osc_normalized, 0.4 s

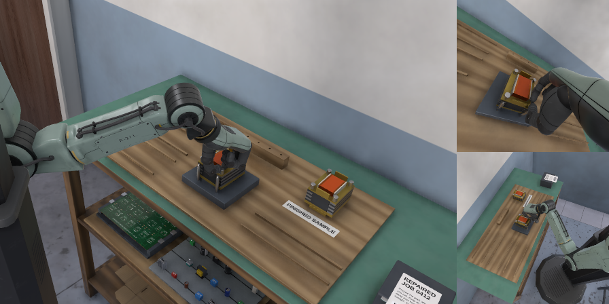R 152 -491 93, 1 0 -100, 43 -90 1, 0, tips 22 43 129, 27 68 131, 8 54 77, -13 51 68. Base. Camera -632 -324 744, 79 -18 -59, -16 -98 9

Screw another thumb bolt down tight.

[-0.004, -0.003, 0.003, 0.000, 0.000, 0.000, 1.00, 0.000, 0.000, 0.000, 0.000, 0.000, 0.000, 0.000, 0.000, 0.000, 0.000, 0.000, 0.000, 0.000, 0.000, 0.001]
